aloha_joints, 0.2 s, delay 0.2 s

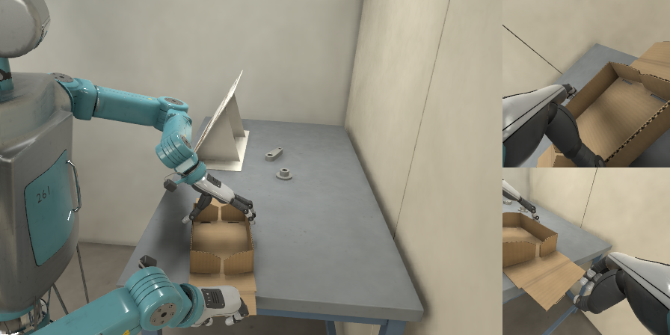R joints 37 51 -34 108 66 -52 23, 517 -196 29, -3 42 -91, 95 31 11, 22, tips 15 29 124, 21 66 126, 4 66 125. L joints 81 33 -85 117 36 -89 85, 498 94 48, 2 -1 -100, -100 -3 -2, 96, tips 14 36 106, 21 -130 106, 3 -128 110. Torso joints 270. Base. Camera 550 -788 618, 2 91 -42, 100 0 5
[1.406, 0.573, -1.480, 2.049, 0.632, -1.554, 1.482, 1.00, 0.014, 0.036, 0.106, 0.021, -0.130, 0.106, 0.003, -0.128, 0.110, 0.650, 0.894, -0.591, 1.891, 1.144, -0.911, 0.401, 0.23, 0.015, 0.029, 0.124, 0.021, 0.066, 0.126, 0.004, 0.066, 0.125, 0.270, 0.000, 0.000, 0.000]

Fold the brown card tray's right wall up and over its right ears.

[1.396, 0.569, -1.494, 2.045, 0.597, -1.552, 1.496, 1.00, 0.017, 0.032, 0.109, 0.021, -0.129, 0.107, 0.003, -0.126, 0.111, 0.549, 0.865, -0.552, 1.752, 1.391, -0.757, 0.179, 0.13, 0.015, 0.033, 0.124, 0.021, 0.059, 0.125, 0.004, 0.060, 0.125, 0.270, 0.000, 0.000, 0.000]
